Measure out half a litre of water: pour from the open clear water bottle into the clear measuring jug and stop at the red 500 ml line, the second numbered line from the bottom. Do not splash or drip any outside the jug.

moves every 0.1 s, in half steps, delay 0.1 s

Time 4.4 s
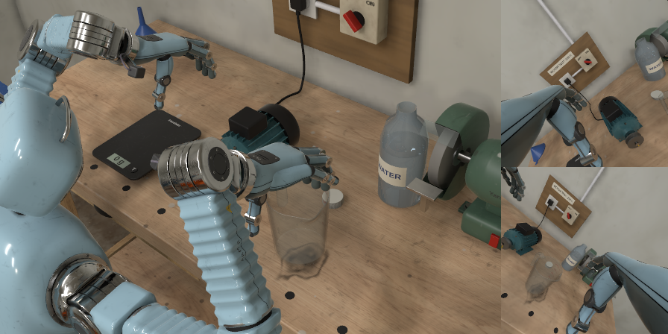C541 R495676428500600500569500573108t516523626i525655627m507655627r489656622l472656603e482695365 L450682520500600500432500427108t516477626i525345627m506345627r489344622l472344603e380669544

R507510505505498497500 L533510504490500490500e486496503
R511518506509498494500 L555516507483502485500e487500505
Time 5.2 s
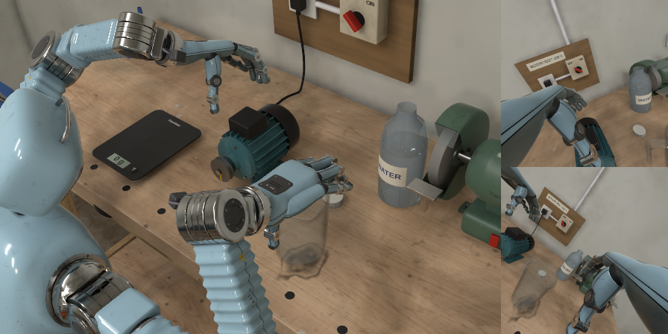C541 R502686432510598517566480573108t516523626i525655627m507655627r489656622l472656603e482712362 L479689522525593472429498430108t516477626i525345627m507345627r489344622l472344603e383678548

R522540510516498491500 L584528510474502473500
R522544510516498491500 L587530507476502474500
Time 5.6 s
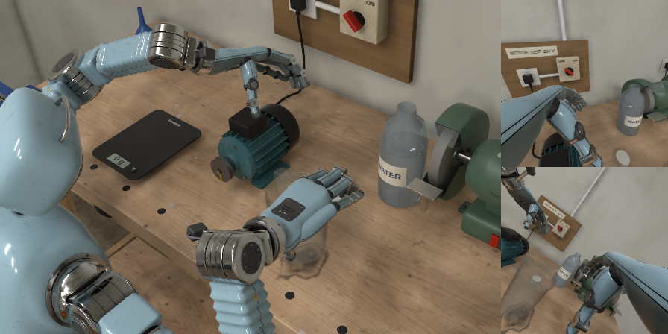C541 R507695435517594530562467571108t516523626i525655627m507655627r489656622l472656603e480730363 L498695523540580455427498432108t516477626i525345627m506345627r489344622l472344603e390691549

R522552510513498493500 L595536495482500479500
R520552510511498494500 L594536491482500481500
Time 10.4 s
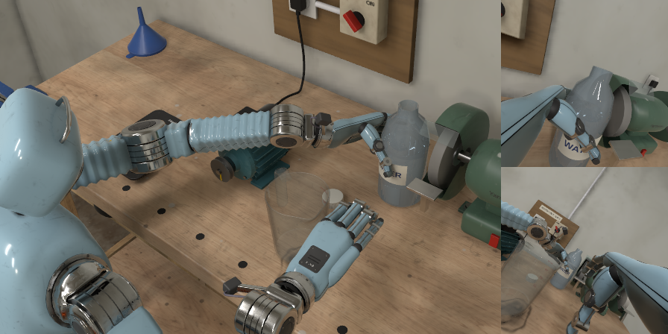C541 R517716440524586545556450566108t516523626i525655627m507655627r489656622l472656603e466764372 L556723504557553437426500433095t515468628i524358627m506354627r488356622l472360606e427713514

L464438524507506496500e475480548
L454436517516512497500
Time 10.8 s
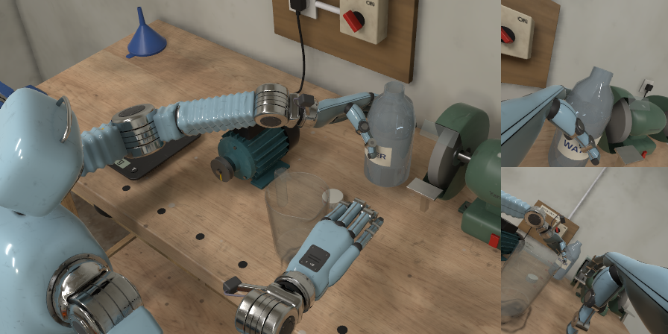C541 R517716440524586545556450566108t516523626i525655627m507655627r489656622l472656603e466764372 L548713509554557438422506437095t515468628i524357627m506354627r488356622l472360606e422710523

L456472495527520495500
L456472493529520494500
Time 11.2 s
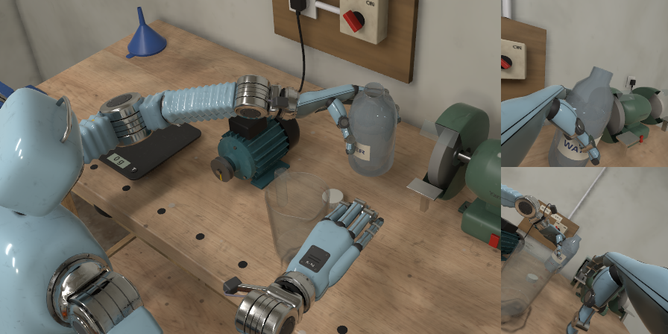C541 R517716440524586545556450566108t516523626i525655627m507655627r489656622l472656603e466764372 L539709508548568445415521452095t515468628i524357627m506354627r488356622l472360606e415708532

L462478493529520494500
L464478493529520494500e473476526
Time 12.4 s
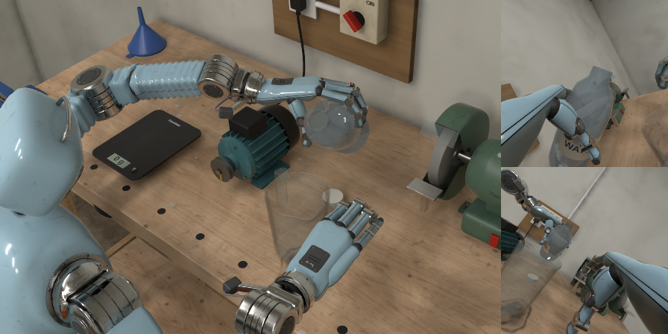C541 R517716440524586545556450566108t516523626i525655627m507655627r489656622l472656603e466764372 L520704505539589474409542508096t516468628i524357627m506355627r488356622l472360606e400699545

Le498492500
hold
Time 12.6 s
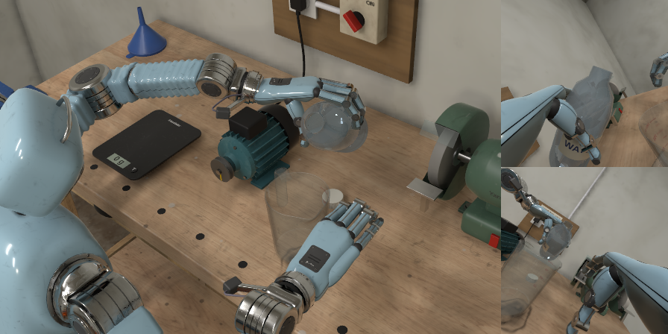C541 R517716440524586545556450566108t516523626i525655627m507655627r489656622l472656603e466764372 L519704505538589476410542511096t516468628i524357627m506355627r488356622l472360606e399698545

hold
hold
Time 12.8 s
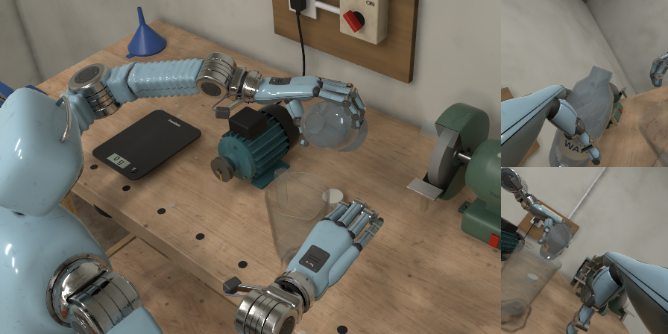C541 R517716440524586545556450566108t516523626i525655627m507655627r489656622l472656603e466764372 L519704505538589476410542510096t516468628i524357627m506355627r488356622l472360606e399698545

L495498497511502494500
L493504493518502488500
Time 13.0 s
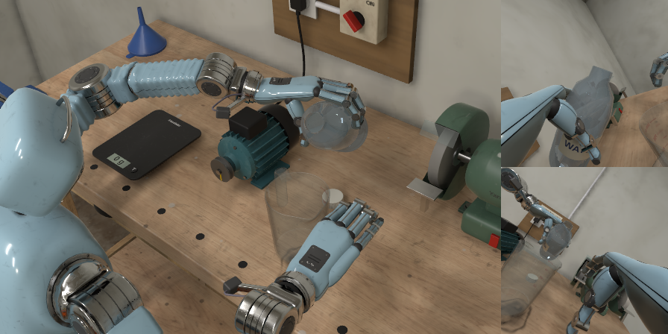C541 R517716440524586545556450566108t516523626i525655627m507655627r489656622l472656603e466764372 L519705505539589478410543512096t516468628i524357627m506355627r488356622l472360606e399698545

L490512492524500485500
L487516488527500484500
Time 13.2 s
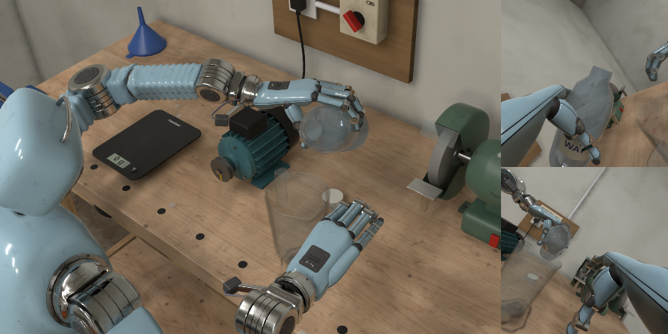C541 R517716440524586545556450566108t516523626i525655627m507655627r489656622l472656603e466764372 L519706505543589483412545515096t516468628i524357627m506355627r488356622l472360606e398699546

L489510488529502484500
L492502491527502484500
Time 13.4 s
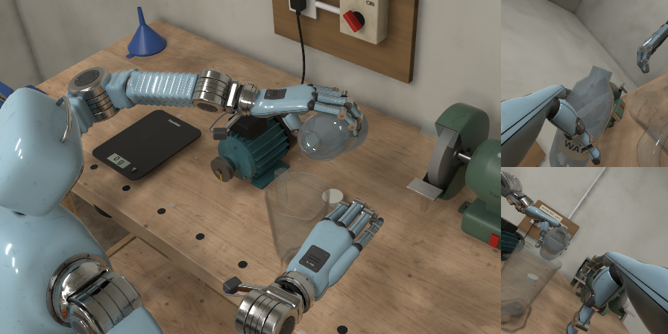C541 R517716440524586545556450566108t516523626i525655627m507655627r489656622l472656603e466764372 L518709504548588492415548520096t517468628i524357627m506355627r488356622l472360606e397701547

L493494497524502487500
L494490501520502490500
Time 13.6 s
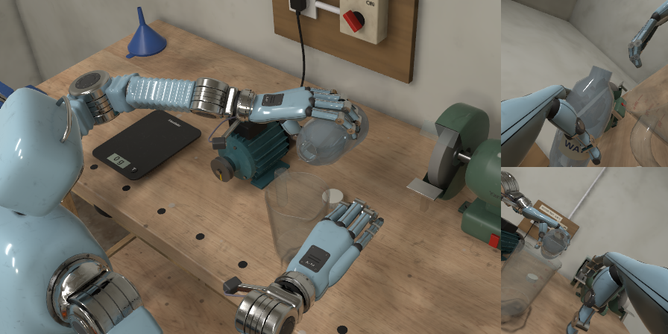C541 R517716440524586545556450566108t516523626i525655627m507655627r489656622l472656603e466764372 L518709503552585500417551525096t517468628i524357627m506355627r488356622l472360606e397703547

L496488501515502491500
L496488499511500492500
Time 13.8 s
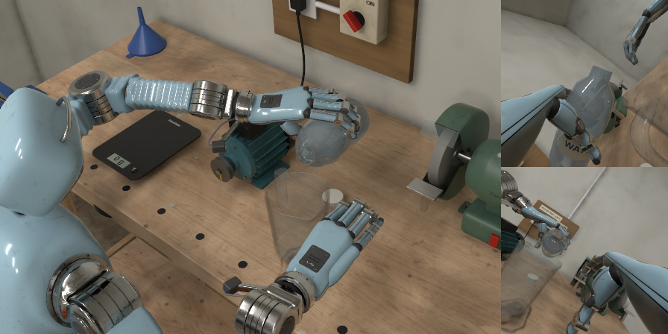C541 R517716440524586545556450566108t516523626i525655627m507655627r489656622l472656603e466764372 L518708504556583506420552529096t517468628i524358627m506355627r488356622l472360606e397704547

L496488499509500494500
L496490499509500496500
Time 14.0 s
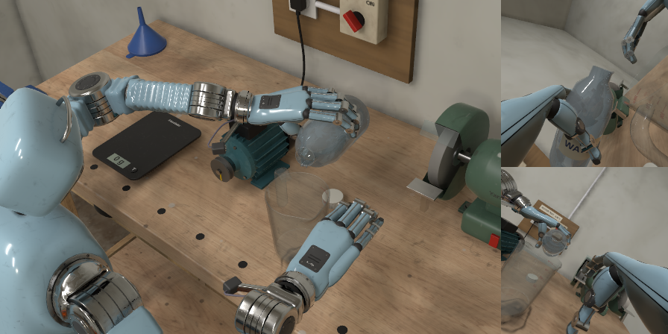C541 R517716440524586545556450566108t516523626i525655627m507655627r489656622l472656603e466764372 L518708504557582508421553530096t517468628i524358627m506355627r488356622l472360606e397704547

L498490498507500496500
L498490498505500497500
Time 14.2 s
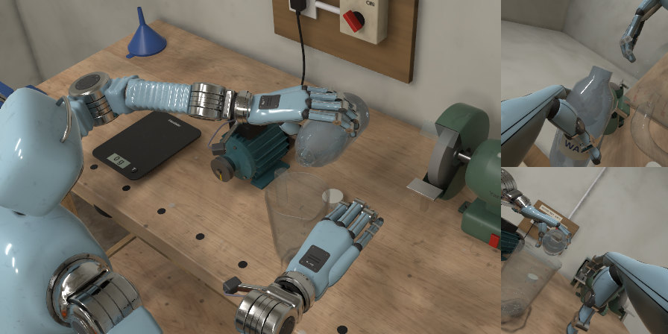C541 R517716440524586545556450566108t516523626i525655627m507655627r489656622l472656603e466764372 L518707504558581510421552532096t517468628i524358627m506355627r488356622l472360606e397704547

L496490499505500497500
L496492499505500497500
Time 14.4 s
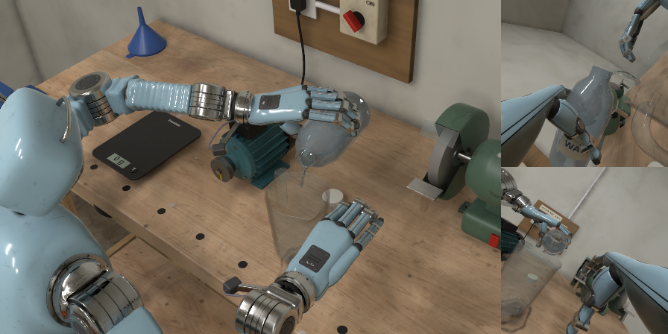C541 R517716440524586545556450566108t516523626i525655627m507655627r489656622l472656603e466764372 L518707504558580511421553533096t517468628i524358627m506355627r488356622l472360606e397704547

L496492499504500497500
L496492499504500497500
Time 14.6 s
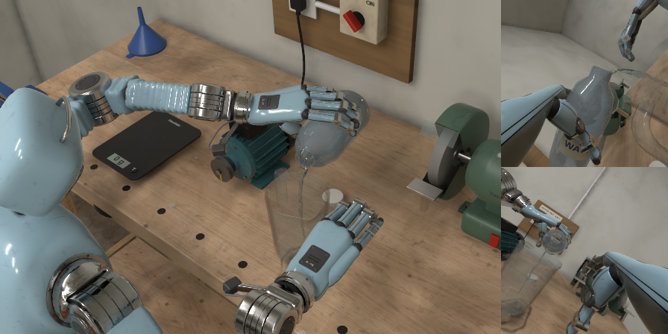C541 R517716440524586545556450566108t516523626i525655627m507655627r489656622l472656603e466764372 L518707504559580513422553534096t517468628i524358627m506355627r488356622l472360606e397704547

hold
hold
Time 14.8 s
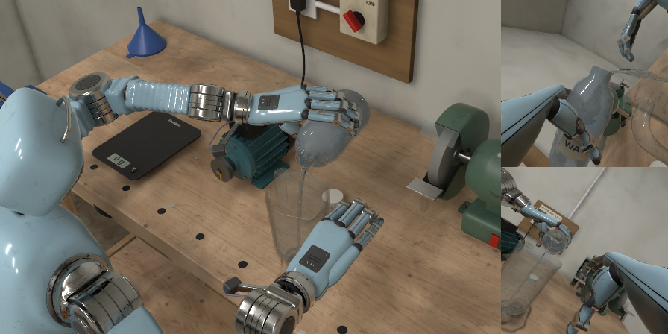C541 R517716440524586545556450566108t516523626i525655627m507655627r489656622l472656603e466764372 L518707504560579513422553534096t517468628i524358627m506355627r488356622l472360606e397704547

L498492498502500498500
L498492498504500497500
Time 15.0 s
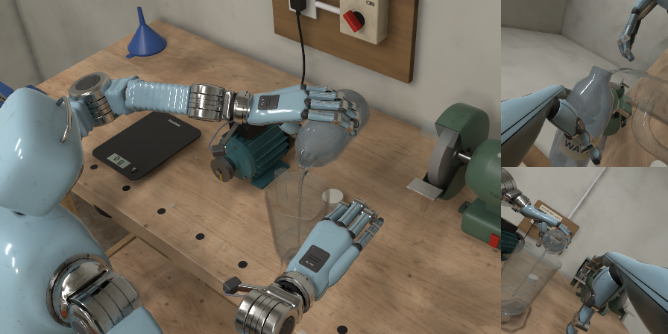C541 R517716440524586545556450566108t516523626i525655627m507655627r489656622l472656603e466764372 L518706504560579514422553534096t517468628i524358627m506355627r488356622l472360606e397705547

hold
hold
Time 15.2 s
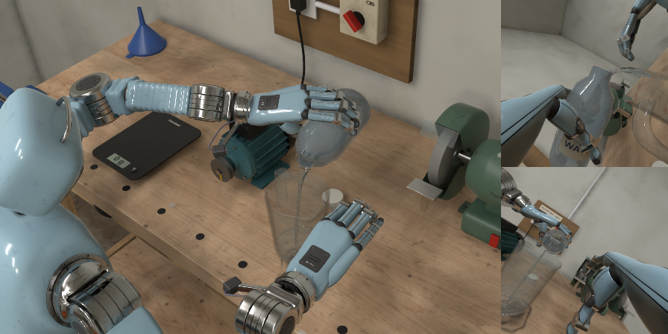C541 R517716440524586545556450566108t516523626i525655627m507655627r489656622l472656603e466764372 L518706504560579514423553535096t517468628i524358627m506355627r488356622l472360606e397705547

hold
L496492499
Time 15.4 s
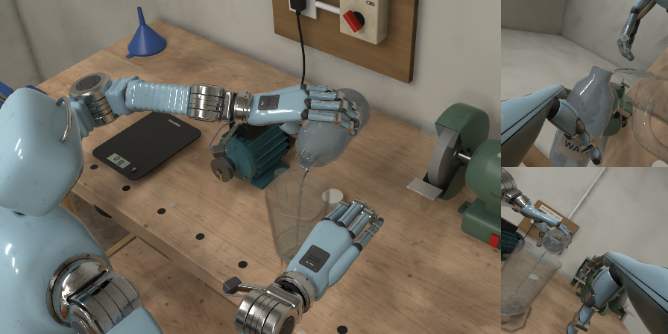C541 R517716440524586545556450566108t516523626i525655627m507655627r489656622l472656603e466764372 L518706504560579514423553535096t517468628i524358627m506355627r488356622l472360606e397705547

L496492499504500497500
hold
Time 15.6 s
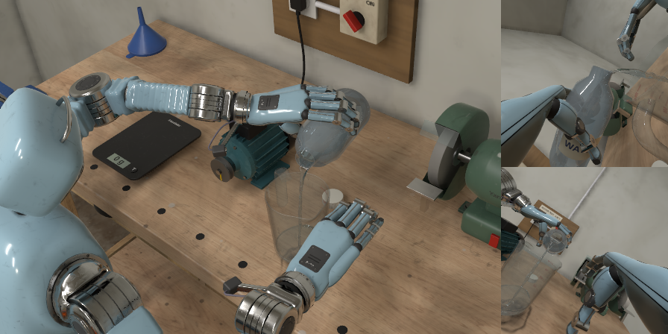C541 R517716440524586545556450566108t516523626i525655627m507655627r489656622l472656603e466764372 L518706504560578514423553535096t517468628i524358627m506355627r488356622l472360606e397705547

hold
L496492499502500500500
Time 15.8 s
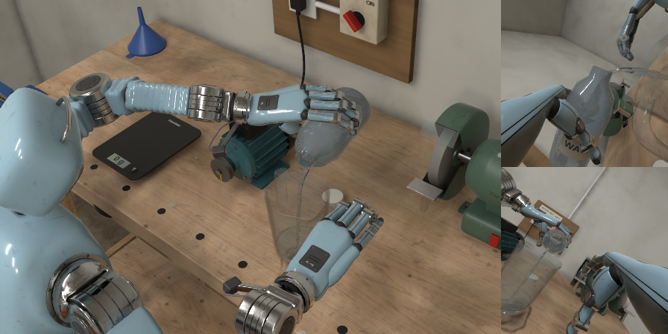C541 R517716440524586545556450566108t516523626i525655627m507655627r489656622l472656603e466764372 L518706504561578515423553535096t517468628i524358627m506355627r488356622l472360606e397705547

hold
hold
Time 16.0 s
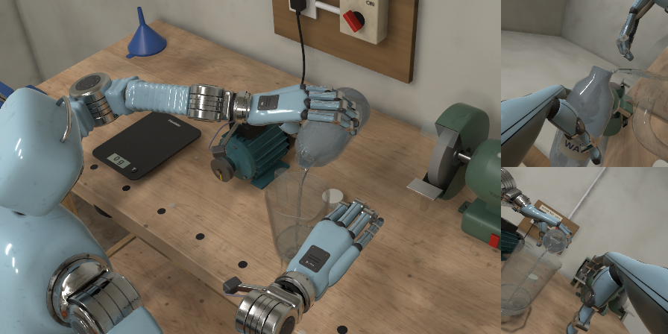C541 R517716440524586545556450566108t516523626i525655627m507655627r489656622l472656603e466764372 L518706504561578515423553535096t517468628i524357627m506355627r488356622l472360606e397704547

L498494498504500497500
hold
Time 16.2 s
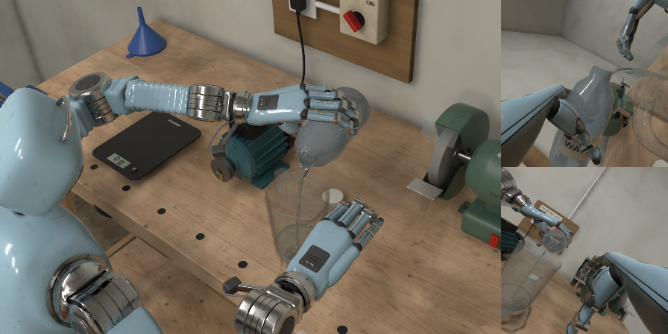C541 R517716440524586545556450566108t516523626i525655627m507655627r489656622l472656603e466764372 L518706504561578516423553536096t517468628i524358627m506355627r488356622l472360606e397705547

hold
L496492499
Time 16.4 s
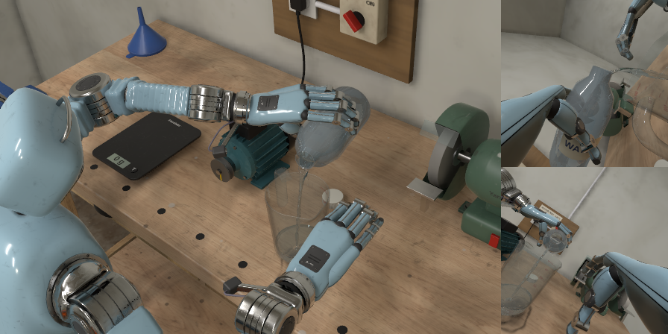C541 R517716440524586545556450566108t516523626i525655627m507655627r489656622l472656603e466764372 L518706504561577516423553536096t517468628i524357627m506355627r488356622l472360606e397705547

L496492499502500500500
hold
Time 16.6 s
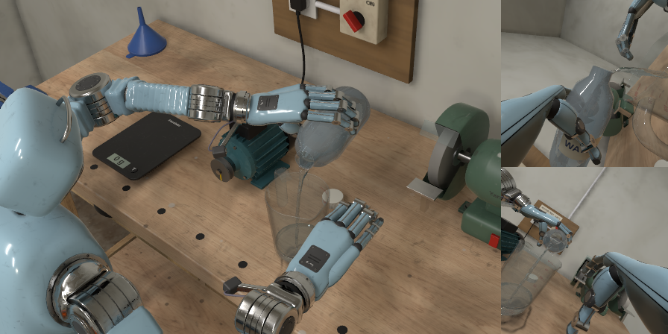C541 R517716440524586545556450566108t516523626i525655627m507655627r489656622l472656603e466764372 L518706504561577516423553536096t517468628i524357627m506355627r488356622l472360606e397704547

L496494499504500497500
hold
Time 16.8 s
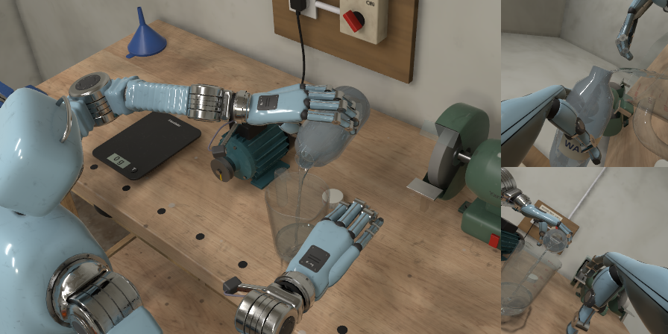C541 R517716440524586545556450566108t516523626i525655627m507655627r489656622l472656603e466764372 L518706504562577517424553537096t517468628i524357627m506355627r488356622l472360606e397705547

hold
L498492498
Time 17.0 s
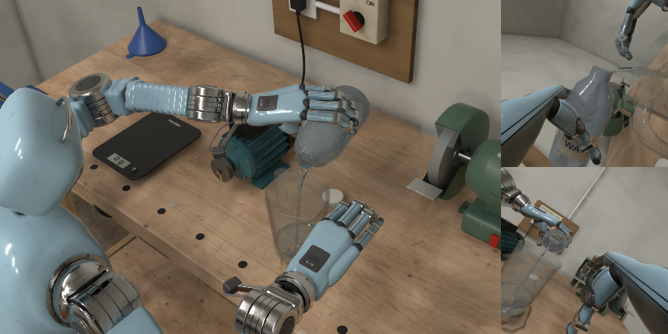C541 R517716440524586545556450566108t516523626i525655627m507655627r489656622l472656603e466764372 L518706504562577517424553537096t517468628i524357627m506355627r488356622l472360606e397705547

hold
L496494499504500497500
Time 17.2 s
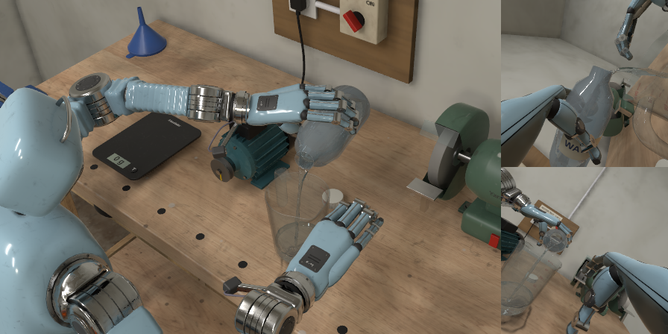C541 R517716440524586545556450566108t516523626i525655627m507655627r489656622l472656603e466764372 L518705504562577517424553537096t517468628i524357627m506355627r488356622l472360606e397705547

L496494499
hold
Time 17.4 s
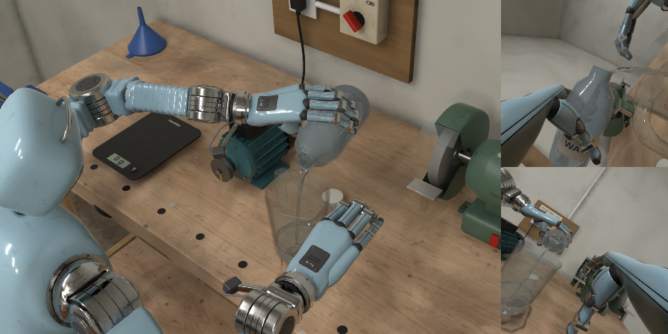C541 R517716440524586545556450566108t516523626i525655627m507655627r489656622l472656603e466764372 L518705504562576518424553537096t517468628i524357627m506355627r488356622l472360606e397705547

L498492498502500500500
hold
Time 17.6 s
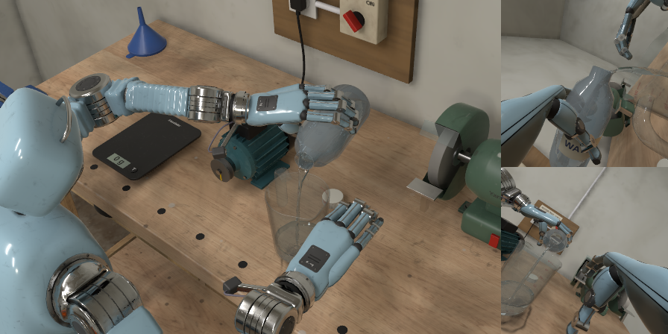C541 R517716440524586545556450566108t516523626i525655627m507655627r489656622l472656603e466764372 L518705504562576518424553537096t517468628i524357627m506355627r488356622l472360606e397705547

hold
L496494499502500498500
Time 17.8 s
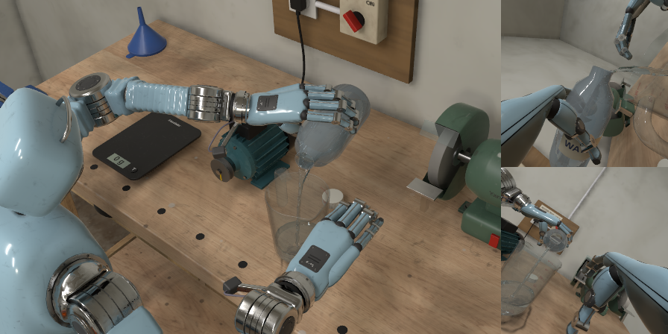C541 R517716440524586545556450566108t516523626i525655627m507655627r489656622l472656603e466764372 L518705504562576519424553538096t517468628i524357627m506355627r488356622l472360606e397705547

L496494499504500497500
hold
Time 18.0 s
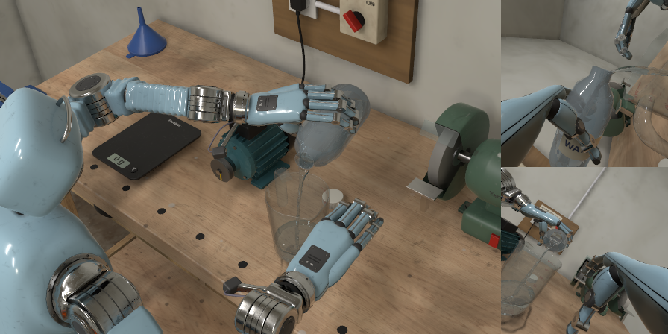C541 R517716440524586545556450566108t516523626i525655627m507655627r489656622l472656603e466764372 L518705504563575519424553538096t517468628i524357627m506355627r488356622l472360606e397705547

hold
hold
